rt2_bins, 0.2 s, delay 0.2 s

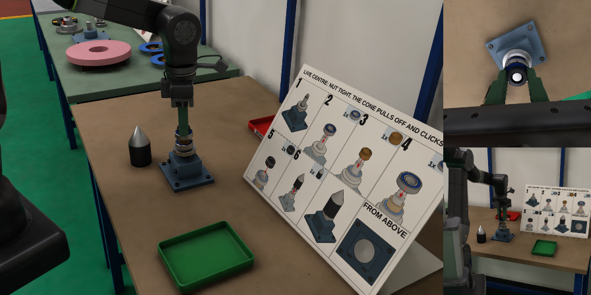R 444 -229 135, 0 0 -100, -67 -74 0, 28. Base. Camera -135 -875 595, 63 58 -51, 68 -74 0

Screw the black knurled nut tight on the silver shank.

0 128 128 128 128 128 50 255 128 128 128
